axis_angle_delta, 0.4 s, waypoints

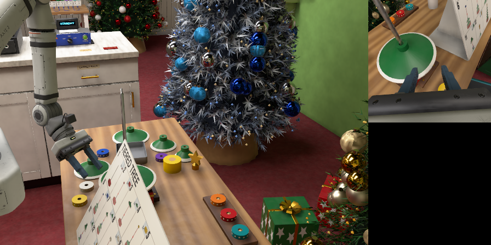R 376 65 827, 30 -70 -64, -92 -39 -1, 48. Camera 83 -911 1429, 49 77 -41, 84 -54 0

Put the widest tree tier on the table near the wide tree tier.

position: 7.5 -2.3 2.1; rotation: -0.01 -0.04 1.00 7.5
